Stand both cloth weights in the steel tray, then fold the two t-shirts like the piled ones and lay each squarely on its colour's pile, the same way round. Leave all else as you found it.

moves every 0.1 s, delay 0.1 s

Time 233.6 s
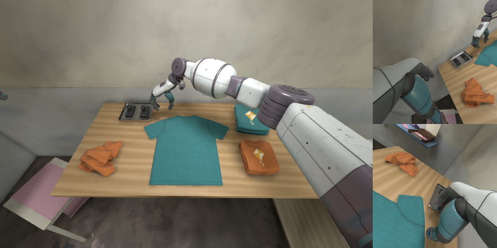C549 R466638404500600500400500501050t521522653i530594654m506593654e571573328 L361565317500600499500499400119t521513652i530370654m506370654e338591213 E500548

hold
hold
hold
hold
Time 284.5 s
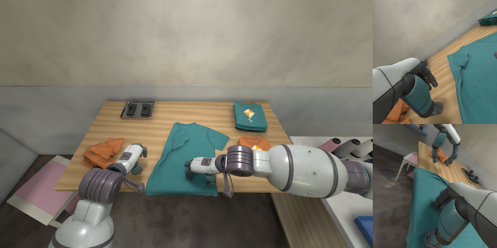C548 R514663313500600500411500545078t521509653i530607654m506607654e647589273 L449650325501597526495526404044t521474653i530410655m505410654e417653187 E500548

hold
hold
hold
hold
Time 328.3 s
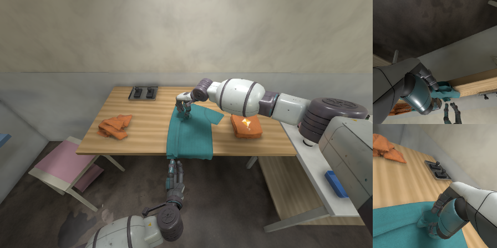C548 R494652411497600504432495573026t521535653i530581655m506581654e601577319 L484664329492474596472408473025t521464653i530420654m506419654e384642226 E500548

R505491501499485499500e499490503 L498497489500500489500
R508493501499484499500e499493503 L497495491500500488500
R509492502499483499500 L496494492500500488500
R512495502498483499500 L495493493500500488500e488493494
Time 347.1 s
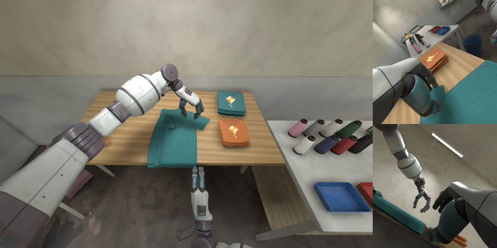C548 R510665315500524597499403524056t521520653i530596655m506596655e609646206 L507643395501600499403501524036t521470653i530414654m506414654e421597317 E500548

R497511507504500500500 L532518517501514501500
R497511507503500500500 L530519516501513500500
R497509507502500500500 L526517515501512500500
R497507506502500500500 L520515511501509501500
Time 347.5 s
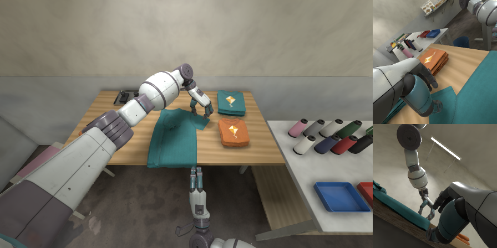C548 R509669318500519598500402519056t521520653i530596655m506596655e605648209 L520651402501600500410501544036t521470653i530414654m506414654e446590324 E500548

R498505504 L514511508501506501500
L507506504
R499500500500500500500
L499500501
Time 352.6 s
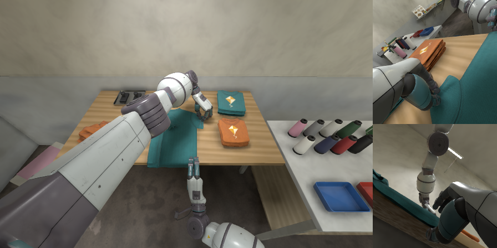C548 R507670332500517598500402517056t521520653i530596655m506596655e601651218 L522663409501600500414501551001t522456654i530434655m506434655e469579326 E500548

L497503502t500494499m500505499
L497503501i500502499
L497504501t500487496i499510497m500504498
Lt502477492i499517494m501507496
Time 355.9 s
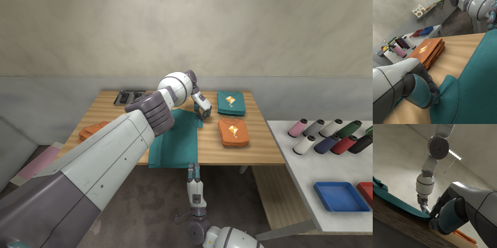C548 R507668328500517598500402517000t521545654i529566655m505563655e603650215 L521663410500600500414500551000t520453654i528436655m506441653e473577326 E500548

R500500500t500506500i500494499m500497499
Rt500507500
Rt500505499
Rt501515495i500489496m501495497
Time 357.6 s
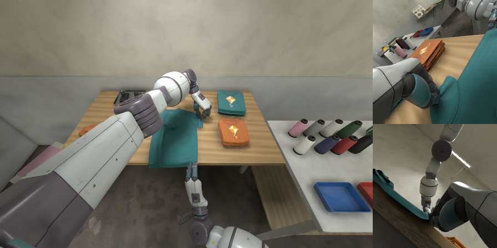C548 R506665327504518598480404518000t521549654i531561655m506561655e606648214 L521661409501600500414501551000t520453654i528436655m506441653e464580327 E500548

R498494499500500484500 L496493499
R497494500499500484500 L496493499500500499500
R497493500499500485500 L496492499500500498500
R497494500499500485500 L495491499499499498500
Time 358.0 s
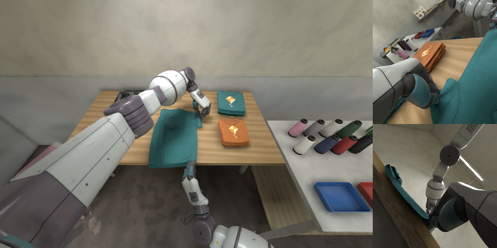C548 R505662327509517598458411519000t521548654i531561655m506561655e610646214 L519658409502600501414502551000t520453654i528436655m506441653e456582327 E500548

R496494500499500484500 L495491499499499497500
R496494500499500484500 L493491499500500497500
R495494500499500484500 L492490500500500497500
R494494500499500484500 L491488500500499496500
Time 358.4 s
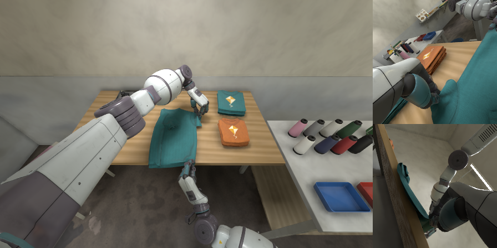C548 R504659328514515598436426520000t521548654i531561655m506561655e612645212 L516653408506600500414505550000t520453654i528436655m506441653e447583327 E500548

R494495499499500484500 L490489500500499496500e480499500
R493495499499500484500 L489491500500499497500e482499500
R493496500499501484500 L490491500499500497500e486500498
R493497500499501484500 L489494499499500496500e485503498
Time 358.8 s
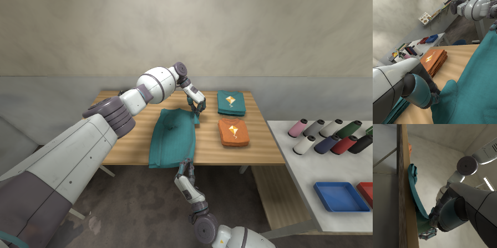C548 R501657328518512598420444522000t521548654i531561655m506561655e610646208 L512649408511599500413510549000t520453654i528436655m506441653e439583327 E500548

R493498500499500484500 L489494500500500496500
R494498500500500485500 L488494500500499496500
R493499499500501485500 L487496500499499495500
R493499500499501484500 L487497500499499495500
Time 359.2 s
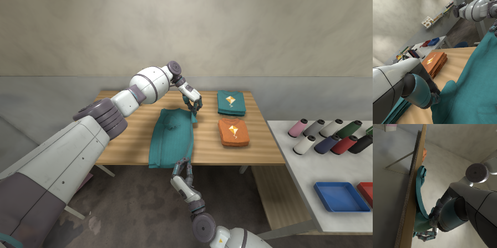C548 R498656327522508597409464523000t521548654i531561654m506561655e606648205 L507646408518598500414516548000t520453654i528436655m506441653e432585325 E500548

R493498500499501484500 L486497500500500495500
R493499500500501484500 L486497500500500495500
R493500500500501484500 L486497500500499495500
R493500500499501484500 L486498500500499496500
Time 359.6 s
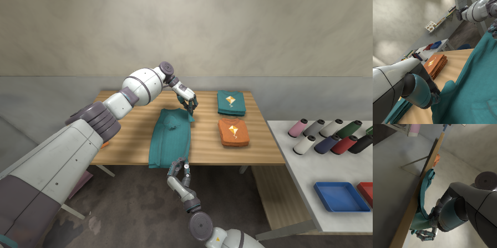C548 R495655327524502597404487524000t521548654i531561654m506561655e601650203 L502644408525597500415522548000t520453654i528436655m506441653e426587323 E500548

R493500500499501484500e496503510 L486499500499500496500
R493500500499501483500 L486500500499500495500
R494501500500501483500 L488502500500500495500
R494502500500500484500 L487502500500500495500
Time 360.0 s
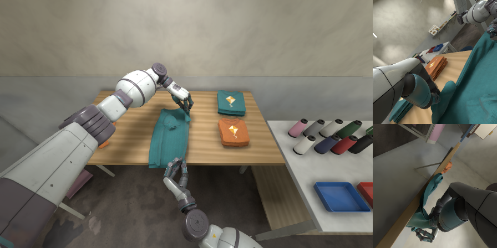C548 R492655327526496597404511526000t521548654i531561654m506561655e599651207 L496644408532595500416528547000t520453654i528436655m506442653e422589322 E500548

R494503500500501484500 L487502500500500495500
R494503500500501484500 L487505500500500495500
R494503500500501484500 L488507499500500495500
R494504500500501484500 L488507500499500496500
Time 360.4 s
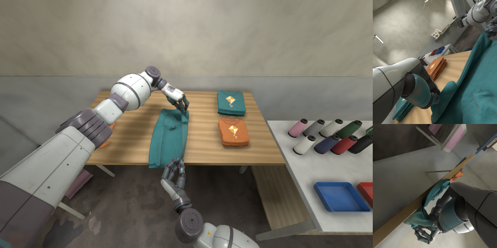C548 R490656327525490596410534527000t521548654i531561654m506561655e597652212 L491646408539592500419534547000t520453654i528436655m506441653e419591320 E500548

R494504501500501484500 L488507500500500496500
R494504500500501484500e493502513 L489507500500500495500e496502498
R494505500500501484500 L488508499500500495500
R494505500500501485500 L487508500500500496500
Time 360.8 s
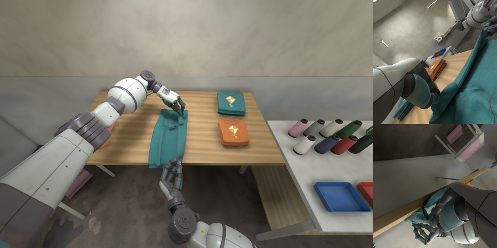C548 R487657327523484596419552528000t521548654i531561654m506561655e594653216 L487648408544590500421539547000t520453654i528436655m506441653e419592319 E500548

R495505500500501485500 L488509500500500496500
R495504500500501484500 L489507500500500496500
R495505500500501484500 L489506500500500496500
R495506500500501484500 L488507500500500497500
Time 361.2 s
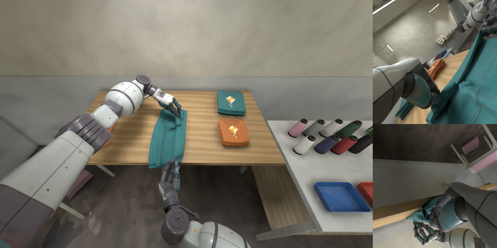C548 R485659327519477595437571530000t521548654i531561654m506561655e589655220 L481652408551586500424545547000t520453654i528436655m506441653e418594318 E500548

R495505500500500484500 L489507500499500497500
R495505500500500484500t504530487e492502510 L489507500499500497500
R496506500500501484500e491502509 L489507500500500497500
R495506500500501485500 L490507500500500497500
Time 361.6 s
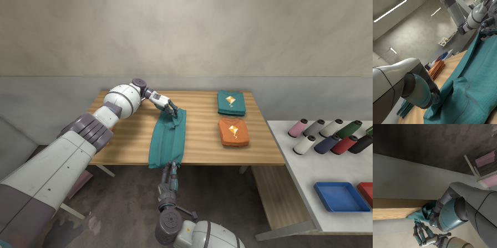C548 R482662327514473595456584530000t521548654i531561654m506561655e585656224 L476655407555584500426548547000t520453654i528436655m506441653e420594319 E500548

R495505500500500486500 L491506500500500497500
R496505500500500488500 L492506500500500498500
R498504500500501490500 L493505500500500499500
R498503499500501493500 L495504500500500499500
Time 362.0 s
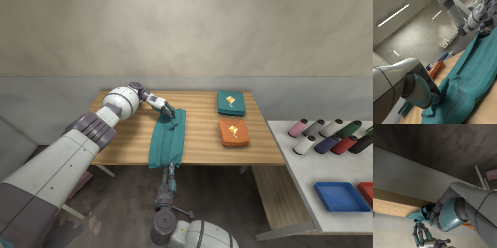C548 R480664327509470595472591531000t521549654i531561654m506561655e582657225 L473657407558582500428551547000t520453654i528436655m506441653e423593320 E500548

hold
R499501500500500499500
R500500500
hold
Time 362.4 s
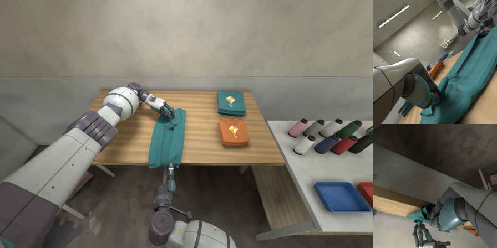C548 R480664327508470595475592531000t521549654i531561654m506561655e581657225 L472658407558581500428552547000t520453654i528436655m506441653e424593320 E500548

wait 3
L498501500
R500501500 L497501500
R501501500 L495501500
L494502500
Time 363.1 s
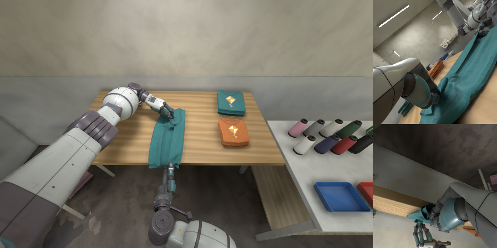C548 R480664327508470595475592531000t521549654i531561654m506561655e581657225 L471658407558581500428552547000t520453654i528436655m506441653e424592321 E500548

R501501500 L493503500
L494502500
L495501500
L497501500
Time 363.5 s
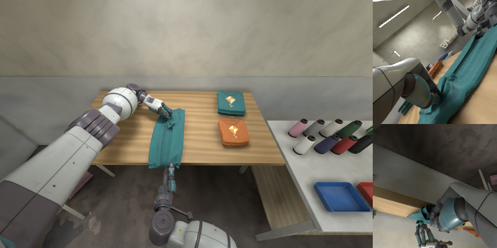C548 R480665327508470595475592531000t521549654i531561654m506561655e582657225 L469659407558581500428552547000t520453654i528436655m506441653e425591321 E500548

L498501500
hold
hold
hold
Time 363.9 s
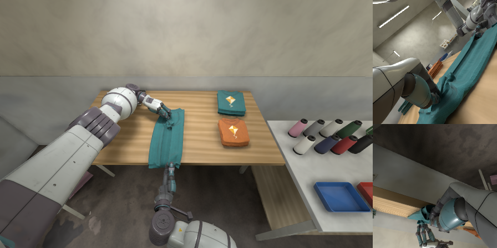C548 R480665327508470595475592531000t521549654i531561654m506561655e582657225 L468659407558581500428552547000t520453654i528436655m506441653e426590322 E500548

hold
Rt503520492i499492497m500497497 L499501501t503479492i501513495m500500499
Rt501501498i499506500m499510500 Lt502498497i502494500m500487500e517489508
Rt500489500i500516501m499520502 L500500500t501510499i502485500m500485500
Rt501486500i499518500m500517500 L499501499t501513500i501482500m500480501e504497502
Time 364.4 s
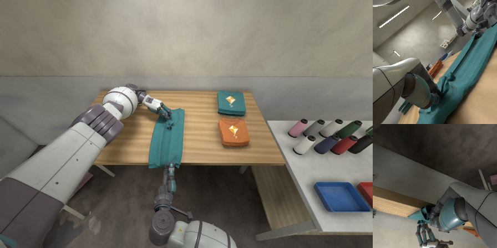C548 R480665327508470595475592531000t520549653i530565655m506567654e581657225 L467659408559581500428552547000t521453652i529434655m506435653e430588324 E500548

Rt501486501i499518500m500511500 L497500499i501483500e502499501
R500500500t500494500i500507499m500503499 L499499500i500494499
Rt500499500i500502500 L500501500500500500500t500501500i500499499
Li500502500e500500500
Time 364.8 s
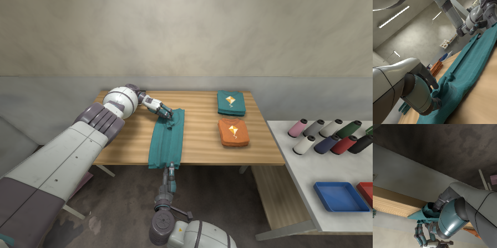C548 R481665327508470595475592531025t521535653i530581654m506581655e582657225 L467660408559581500428552547027t521466653i530418654m506419654e431588324 E500548

hold
hold
hold
R500500494 L497495501e485507494
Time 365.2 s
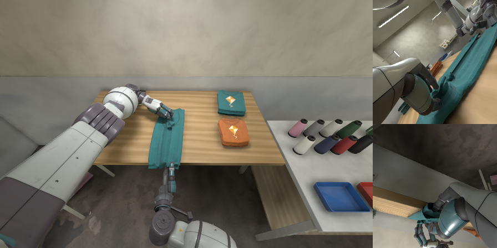C548 R481665327508470595475592531024t521535653i530580655m506581655e582657225 L467660408558581500428552547026t521465653i530419655m506418654e430588324 E500548

R500500487 L493489501e474511491
R499500480 L488484500
R499499477 L487479500
R500500477500500503500 L490481500499497502500
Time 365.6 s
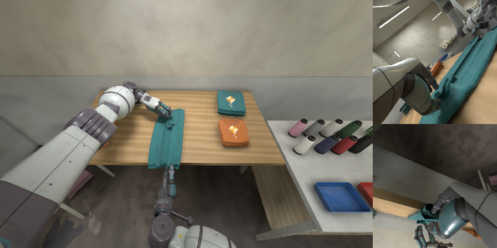C548 R481664321508470595475592531024t521536653i530581655m506581655e583657220 L464654408558581500428551547026t521465653i530419655m506418654e419591320 E500548

R501500482500500507500 L495486499498494506500
R501500487500500510500 L499490498498491508500
R501499490500500512500e508498494 L501492498497490509500
R501498492500500513500 L502494497497489510500
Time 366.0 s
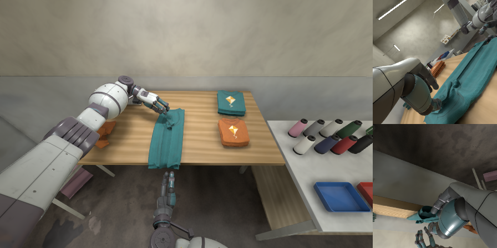C548 R481665314510471595467589531024t521536653i530581655m506581655e584656216 L462649408551586502421546540026t521465653i530419655m506418654e407595314 E500548

R502498493501500514500 L504494498497489511500e473502486
R503498493501500514500 L504494497497489510500e475498488
R504497493500500513500 L505495495497489510500e479498489
R505496494500500513500 L506496495497489510500
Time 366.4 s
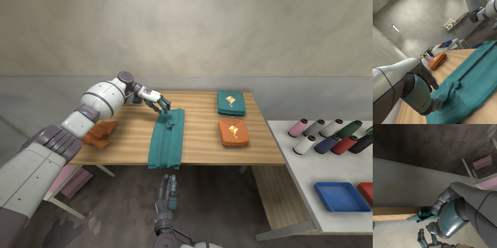C548 R482664310517474595447579531024t521536653i530581655m506581655e589655212 L462646406534594505408532522026t521465653i530419655m506418654e394596307 E500548

R505496495500500513500 L507496495497489510500
R505497496500500513500 L508497494497489511500
R506496496500500513500 L510497494497489511500
R507495497501500513500 L512497494497489511500
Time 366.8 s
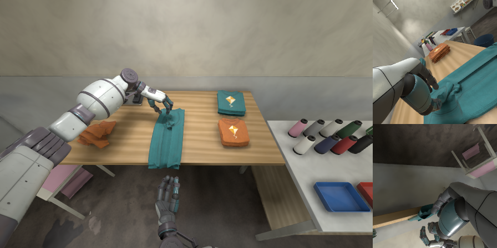C548 R484662308521478595434569531024t521536653i530581655m506581655e592654210 L465645404519598505402518507026t521465653i530419655m506418654e389595305 E500548

R507495498501500513500 L513498493497489510500
R507496499500500512500 L513498493497490509500
R506496499500499510500 L512499494498492508500
R505496499500500508500e510496501 L511499496498494507500
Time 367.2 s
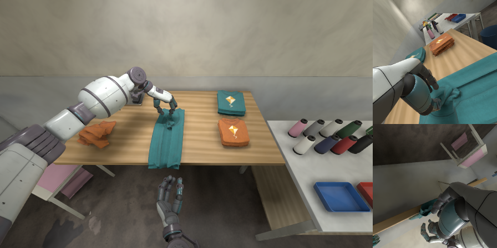C548 R488660307526483595421553531024t521536653i530581655m506581655e598652207 L470645401501600501401501488026t521465653i530419655m506418654e387591306 E500548

R504498500500500506500e507497502 L508500497498495505500
R502499501 L505500498
hold
hold
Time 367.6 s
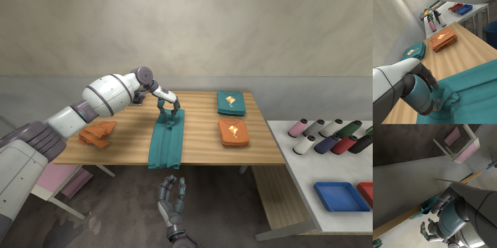C548 R489660307527485595418548531024t521536653i530581655m506581655e600651208 L473645400495600499402495483026t521465653i530419655m506418654e388590307 E500548

hold
L502502503500498501500i500502500m500501501
L505505506500495502500t500496501i500506500m500504501
L508508508500493502500t500496500e506499505
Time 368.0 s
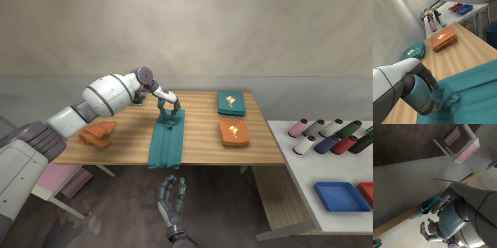C548 R489660307526485595418548531024t521536653i530581655m506581655e600651208 L473645400494600499402494481025t521465653i530420655m506419655e389590307 E500548

L509511508500491502500t500495500i500506500m500506500e507500505
L508513508499490502500t500494500i500506500m500506500e508502504
L507514508499490502500m500506500
L506516506500493502500t500495500m500505500
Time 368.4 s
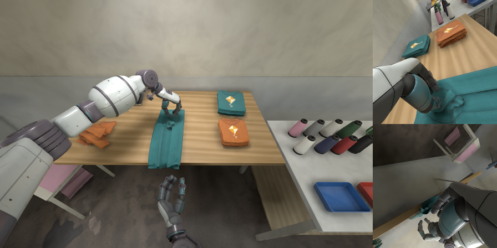C548 R489659307527485595418548531024t521536653i530581655m506581655e600651208 L476650404491600496406491468012t522459653i530428655m506426655e393591309 E500548

L506516505501497501500t500498499i500503499m500502499
L503515503t500493498i500505498m500503498
L501514502t500499500i499500500m500501500
L501510501i500498501
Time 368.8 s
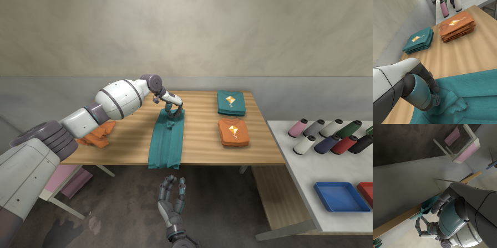C548 R489659307527485595418548531024t521536653i530581655m506581655e600651207 L478656406490599496408489463004t522455653i530432654m506430654e395593309 E500548

L501507501
L501504500500499500500
hold
hold
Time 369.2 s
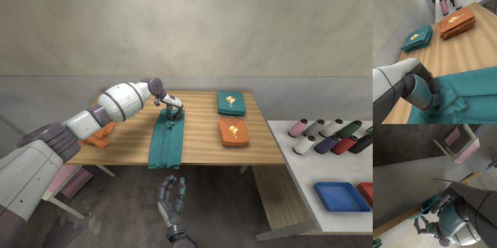C548 R489659307527485595418548531024t521536653i530581655m506581655e600651207 L479660406490599496408489463004t522455653i530430655m506430655e397594309 E500548

hold
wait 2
L500501500
hold
L500502500
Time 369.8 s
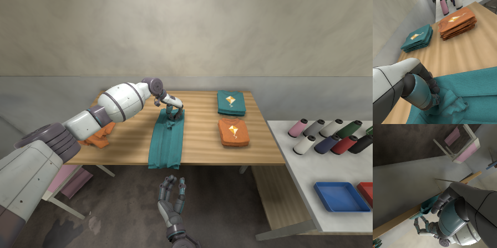C548 R489659307526485595418548531024t521536653i530581655m506581655e600651208 L479660406490599496408489463004t522455653i530430655m506430655e396595309 E500548

hold
L500501500
L500501500
hold
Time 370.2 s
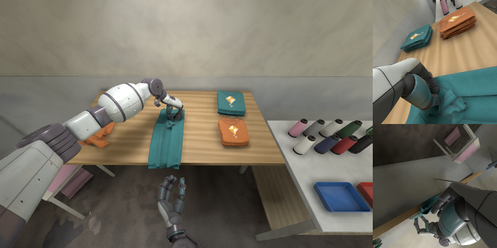C548 R489659307526485595418548531024t521536653i530581655m506581655e600651208 L479660406490599496408489463004t522455653i530430655m506430655e397595309 E500548

L500501500
L499501500
hold
L500501500
L500501500
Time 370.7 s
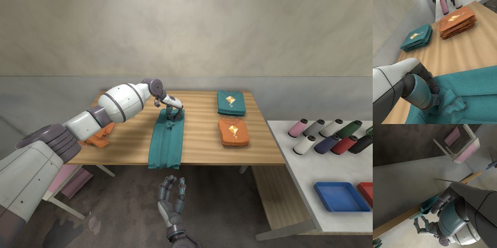C548 R489659307526485595418548531024t521536653i530581655m506581655e600651208 L478661406490599496408489463004t522455653i530430655m506430655e397595309 E500548

L500501500
L500501500
L500501500
L500502500
